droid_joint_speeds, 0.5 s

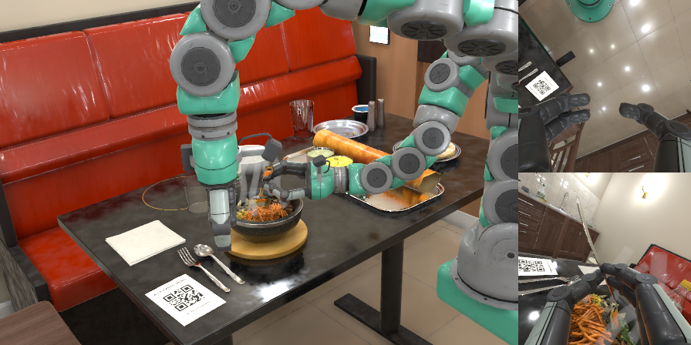R joints -61 16 31 29 -44 -23 30, 543 399 170, 55 83 2, 71 -48 52, 0, tips 0 -8 145, 12 3 145, -12 9 147. L joints 37 0 29 17 -60 34 -83, 135 706 331, 0 0 -100, -90 44 0, 36, tips 0 27 129, 12 -26 131, -12 -26 130. Camera -463 977 711, 80 -44 -41, -51 -86 -7

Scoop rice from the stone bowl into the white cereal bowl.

[0.01, 0.08, -0.15, 0.01, 0.07, -0.15, -0.46, 1.00, 0.000, 0.008, -0.006, 0.000, 0.000, 0.000, 0.000, 0.004, 0.004, 0.00, 0.00, 0.00, 0.00, 0.00, 0.00, 0.00, 0.72, 0.000, 0.000, 0.000, 0.000, 0.000, 0.000, 0.000, 0.000, 0.000]
